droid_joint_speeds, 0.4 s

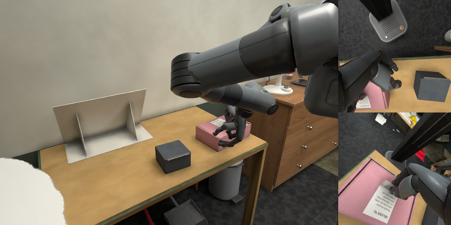R joints 75 72 -117 95 -67 51 45, 410 -284 114, 31 -12 -94, -86 39 -33, 0, tips 17 39 123, 24 50 125, 6 52 124, -14 43 56. L joints 72 16 -106 112 44 -80 -46, 378 -71 142, 82 14 -55, 54 9 83, 28, tips 17 -24 124, 26 -69 125, 6 -69 124, -13 -40 67. Torso joints 762. Base. Camera 135 641 592, 51 -75 -41, -83 -55 -3

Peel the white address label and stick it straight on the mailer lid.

[-0.08, -0.09, 0.06, -0.21, 0.22, 0.20, -0.20, 1.00, -0.003, -0.020, 0.009, 0.001, 0.015, 0.007, 0.000, 0.007, 0.006, 0.000, 0.000, 0.000, 0.00, 0.00, 0.00, -0.01, 0.00, 0.00, 0.00, 0.70, 0.000, 0.000, 0.000, 0.000, 0.000, 0.000, 0.000, 0.000, 0.000, 0.000, 0.000, 0.000, 0.000, 0.000, 0.000, 0.000]
